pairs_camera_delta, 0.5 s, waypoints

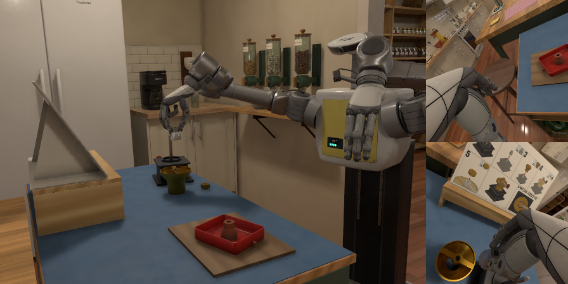R -127 -49 1241, 2 98 19, -98 5 -17, 16, tips 16 35 133, 25 66 135, 7 67 135, -11 46 60. L 326 14 828, 4 98 19, 49 -18 85, 104, tips 9 10 133, 25 -112 135, 6 -113 135, -11 -113 131. Base. Camera 390, -4 -98 -18

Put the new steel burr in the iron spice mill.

R: position x=-33 y=-42 z=+102 rotation rx=+0.6 ry=+4.3 rz=+1.0 grip=-14 thumb thumb_x=-1 thumb_y=+11 thumb_z=-3 index index_x=-1 index_y=-5 index_z=-2 middle middle_x=+0 middle_y=-6 middle_z=-2 ring ring_x=+0 ring_y=-1 ring_z=+0 | L: position x=+0 y=+0 z=+0 rotation rx=-0.1 ry=+0.0 rz=+0.0 | base forward=+0 left=+0 turn_left=+0.0
